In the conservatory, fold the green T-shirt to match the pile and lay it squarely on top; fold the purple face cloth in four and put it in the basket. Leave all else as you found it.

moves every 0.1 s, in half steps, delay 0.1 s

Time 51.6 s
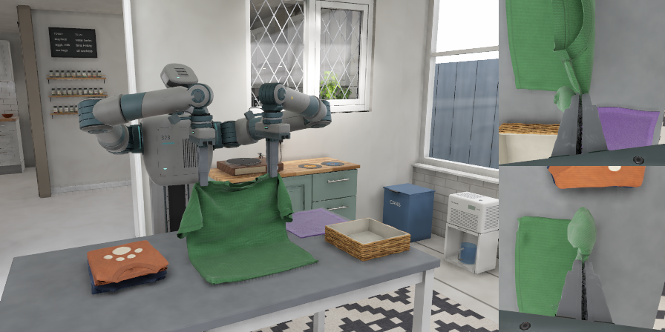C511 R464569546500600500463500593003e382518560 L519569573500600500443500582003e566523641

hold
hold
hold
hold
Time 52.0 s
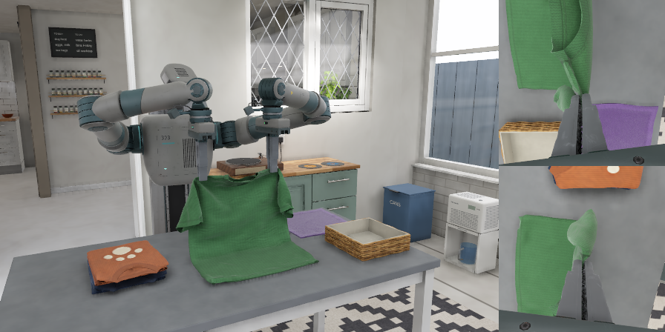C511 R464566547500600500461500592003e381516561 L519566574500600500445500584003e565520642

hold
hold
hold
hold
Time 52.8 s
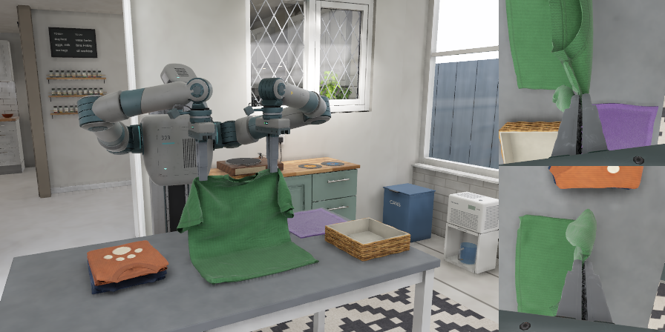C511 R464566547500600500461500592003e381516561 L519566574500600500445500584003e565520642

hold
hold
hold
hold
hold
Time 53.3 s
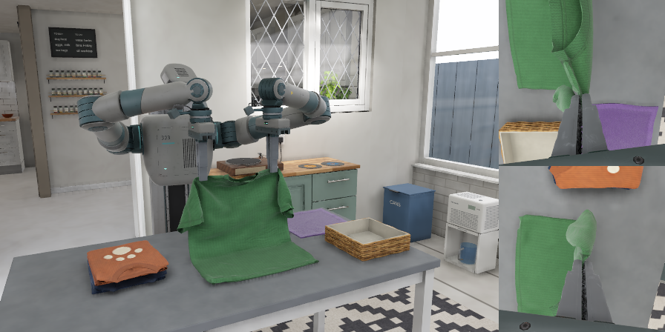C511 R464566547500600500461500592003e381516561 L519566574500600500445500584003e565520642

hold
hold
hold
hold
hold
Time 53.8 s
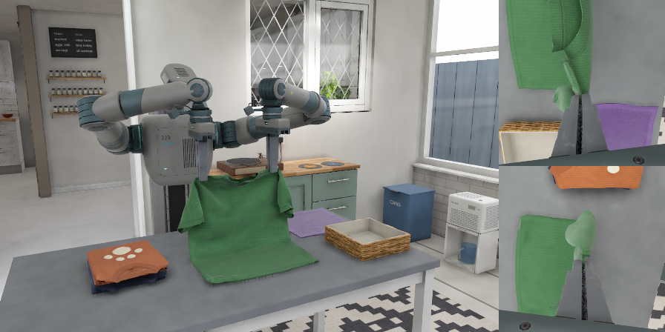C511 R464566547500600500461500592003e381516561 L519566574500600500445500584003e565520642

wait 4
R494508509 L494506509500502500500
R490514519500498500500 L490514519500504500500
R482524532500496500500 L484524530500506500500
R478532541 L482532539500508500500
R474540551500496500500 L477540548500510500500
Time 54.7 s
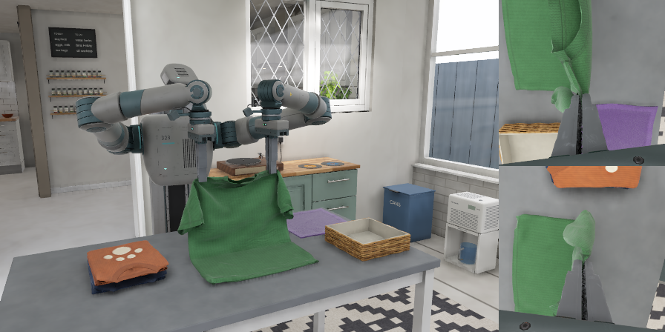C511 R463568549500600499460501592003e380516560 L518568576500600500447500585003e566521643

R473546555502494500500 L474546552500512500500
R471550557 L473550555502512502500
R469552558502494502500 L473552557502512502500
R471554557500494502500e476516495 L473552557502512502500e516518517
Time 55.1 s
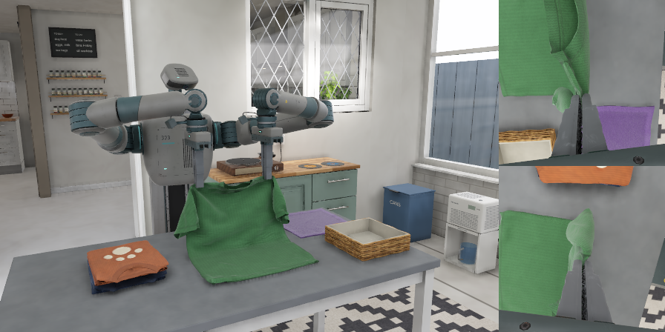C511 R459575557500600499458501591003e375520559 L514575584500600500452501588003e569524646

R471554557500494500500 L473554557500512500500e514518517
R471554557500494500500 L475554554500510500500e514518517
R471556557502494500500 L475556554500512500500e511520514
R473556555502494500500 L474556552500512500500
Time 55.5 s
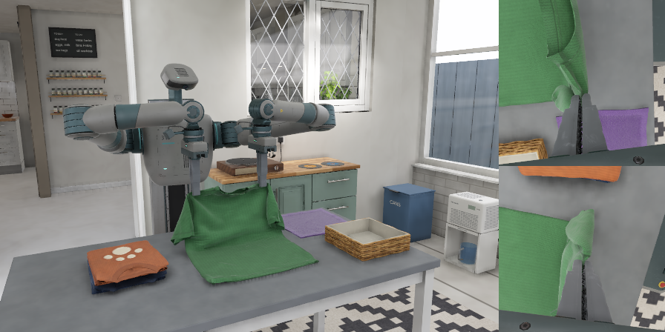C511 R455583566500600499455501589003e370523557 L510583593500600500458500591003e572528650

R472558553502494500500 L474556552500512500500
R472558553500494500500 L474556552502510502500
R472558553500494500500 L474558552502508502500
R474558551500494500500 L476560552502508502500
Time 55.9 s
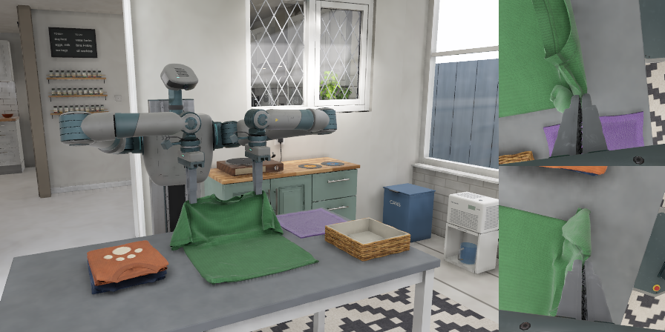C511 R451593575500600500452500588003e368528556 L506593601500600500464500593003e574532652

R474560551502492502500 L476560552502508502500
R476562550502492500500 L476562552502508502500
R476562548500492500500 L476562550502508502500
R476564548500492500500 L476564548504508501500
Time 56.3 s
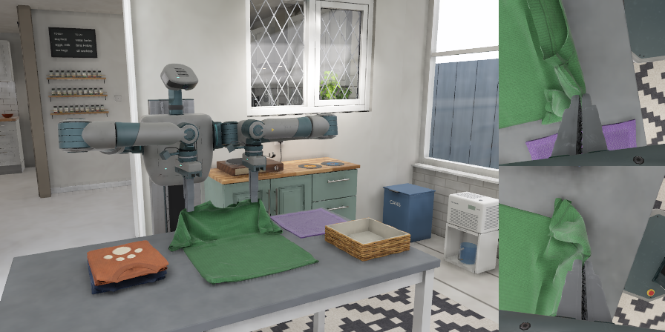C511 R447602583500600500448500586003e367533555 L503602609499600501468499595003e575538653

R476564548e503528497 L477562548504506501500
R476566548500494500500 L477564548504506501500
R477564546500496500500 L477564546
R479562543 L479562543505502503500e502528500
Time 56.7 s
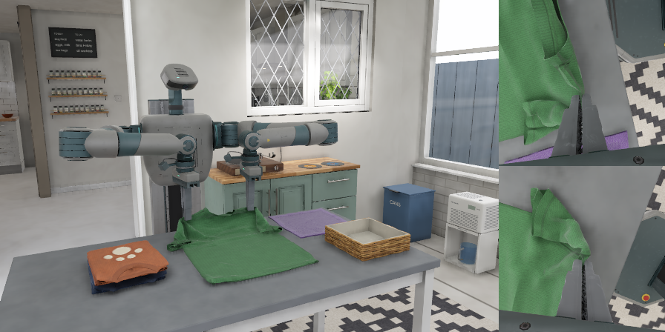C511 R443613591500600500445500584003e367539555 L499613617498600503472496596003e576544653

R479556537 L482556539
R484548530 L486546530505500503500
R487536523 L489536523
R491522516 L493522514
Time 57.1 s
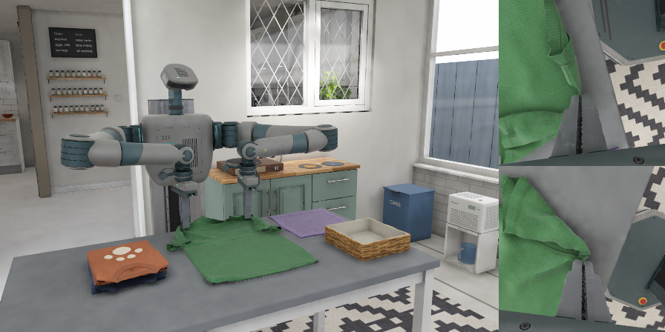C511 R440622597500600500444500583003e368546554 L496622624497600505473494596003e576549653

R496512509
hold
hold
hold
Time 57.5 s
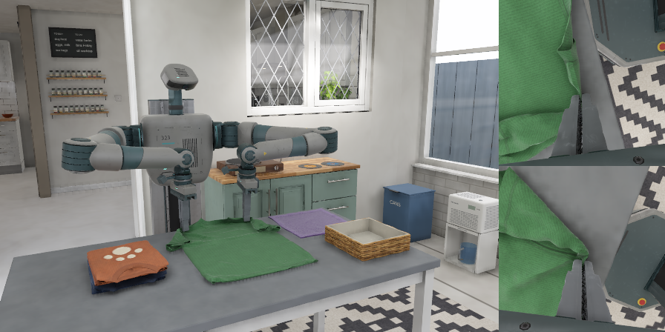C511 R439625599500600500444500583003e369548554 L495625625497600506473493596003e576551653

hold
hold
hold
R498502498
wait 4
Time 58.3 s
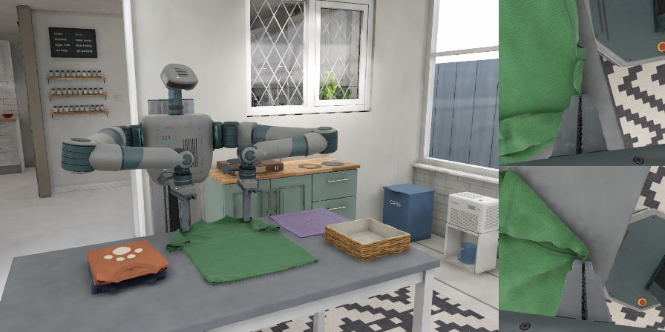C511 R439625599500600500444500583003e368548554 L495625625497600506473493596003e576551653

hold
hold
R498500500500500500517 L498502502500500500517
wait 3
R498502502
hold
L496502501
R495502507 L493502508502500500500
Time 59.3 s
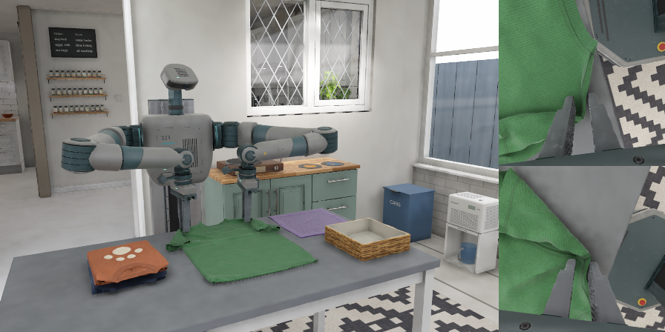C511 R439625599500600500444500583020e368548554 L496625625496600506473493596020e576551653

R491502514 L491502514504500501500
R487500523 L487500523506500501500
R483500528 L483500526507500503500
R485498526 L483500526509502504500
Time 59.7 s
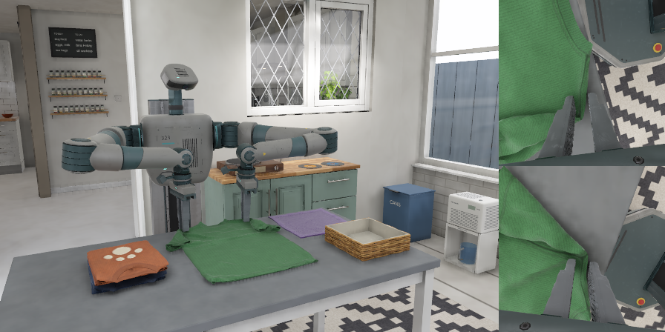C511 R438625601500600500444500583020e369548554 L494625628496600509473491596020e575551652

R488494521500498500510 L487496523511500504510
R494474511 L493476514507496503500
R498450500500500500516 L497452503502492500511
R502428491e486436501 L502430491497488497500
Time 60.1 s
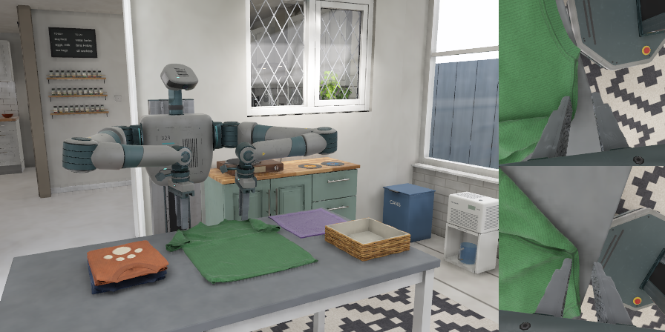C511 R437623604500600500444500583039e369547554 L493623631494599513472486595040e575551651

R503422487e484430503 L505418485495486495500
R504438483 L506428472495478495500
R504460479500502500500 L505444458493468495500
R503478475 L506458440493460495500
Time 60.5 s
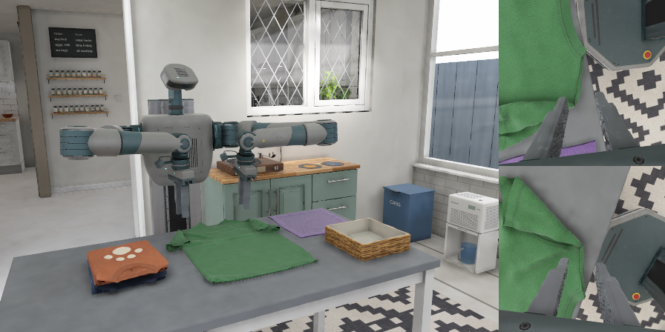C511 R437611602500600500444500583040e368538555 L494610628495599510463489592041e575543652

R500484471500504500500 L506466421493458495500
R500488469 L506470403491458496500e482470471
R500490469500504498500 L507472388491458494500e475470460
R499492467 L506474376491458494500e469472451
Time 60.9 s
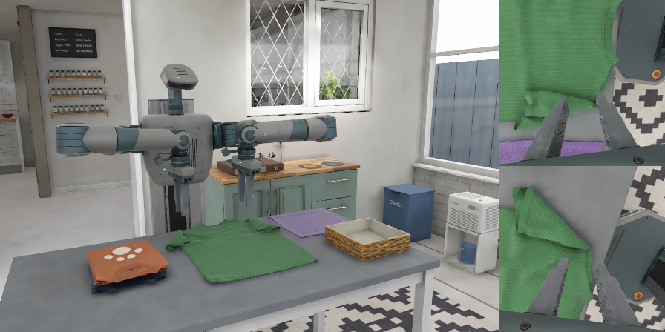C511 R438608597500600500446500584040e365535555 L495605614496600505442494581041e574538650

R499492465500504500500 L507478368491458494500e464472446
R498494464 L503480362491458494500e458478439
R500494463500504500500 L503484358489456494500e456482438
R501496465 L499486359489456494500e451484435
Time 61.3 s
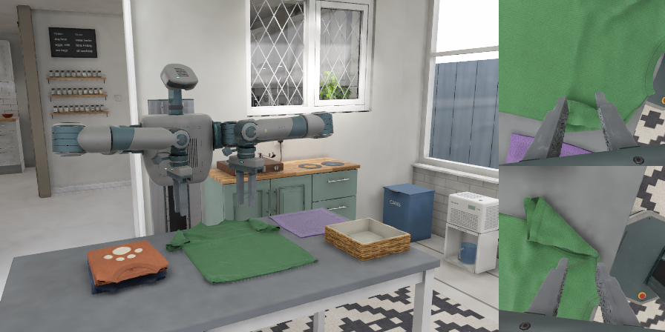C511 R438606591500600501447499585040e362535555 L496601592498600500424499565041e568534641

R501498465498504500500 L497488362489458494500
R503500467498504500500 L494492368489458494500
R504500469 L492496375489458496500
R506500470500504498500 L487502382489456498500
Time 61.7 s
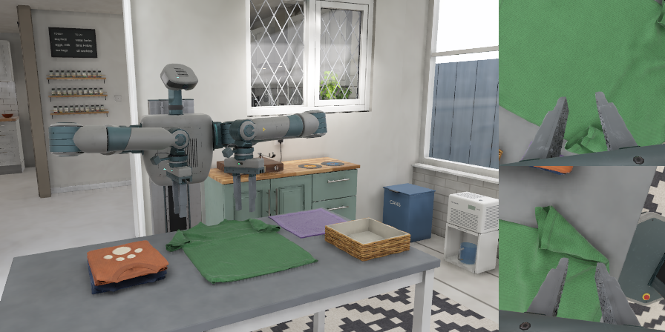C511 R439606585500600500449500586040e360535555 L496599569502600495410504544041e560532630

R506500472 L482506385488456501500
R508502472500504500500 L478508386488456501500e436500440
R508504472500504500500 L472512387486456503500e432504439
R508504472 L468516388486456503500e425502438
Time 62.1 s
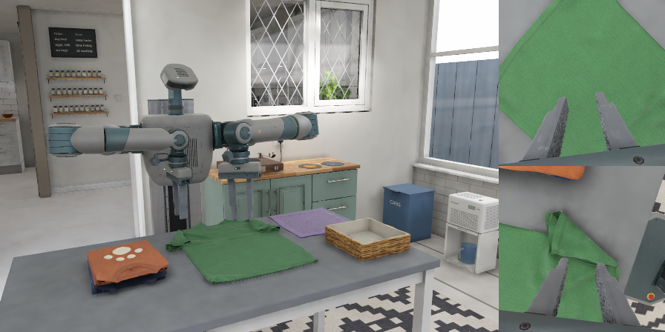C511 R440606580500600500451500587040e359536555 L493599550504599490402506520041e550533620

R508504472500504500500 L462520388486456503500
R508504472 L455524387486456503500
R508506472498504500500 L453528387488458503500
R508508472498504498500 L450532388488458503500
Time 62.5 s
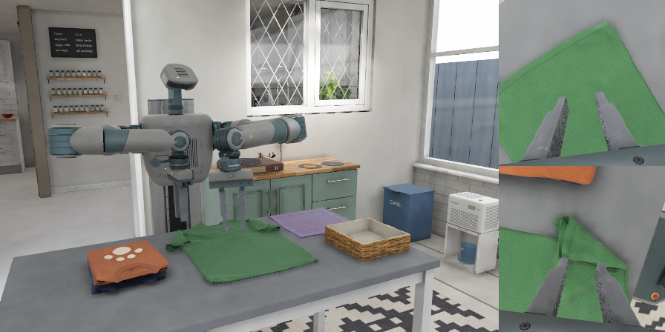C511 R441606575500600501453499588040e359536555 L487602531505599485400505494041e538534610

R509508474498504498500 L448534388488458503500
R507508476500504500500 L447536395488458501500
R508508478500504500500 L449534405488462501500
R506508482 L457532423490468500500
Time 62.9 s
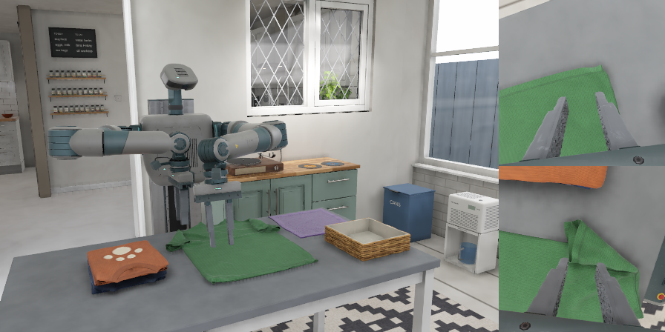C511 R443607570500600500455500589040e359537555 L479607513508598482404502471041e520539600

R505506487 L468526444490476502500
L480516465
hold
hold
